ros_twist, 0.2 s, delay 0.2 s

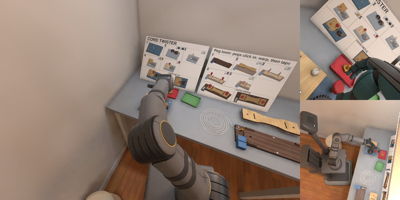R 527 138 80, 0 0 -100, 96 -30 0, 43, tips 13 12 105, 20 67 105, 6 67 105. Base. Head 7 50. Camera 16 169 618, 64 8 -76, 13 -99 0

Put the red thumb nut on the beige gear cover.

twist: {linear: {x: -0.001, y: 0.000, z: -0.073}, angular: {x: 0.00, y: 0.00, z: 0.00}}
gripper: {position: 0.043}
thumb: {thumb_x: 0.000, thumb_y: 0.000, thumb_z: 0.000}
index: {index_x: 0.000, index_y: 0.000, index_z: 0.000}
middle: {middle_x: 0.000, middle_y: 0.000, middle_z: 0.000}
cmd_vel: {linear: {x: 0.000, y: 0.000}, angular: {z: 0.00}}
head: {pan: 0.00, tilt: 0.00}
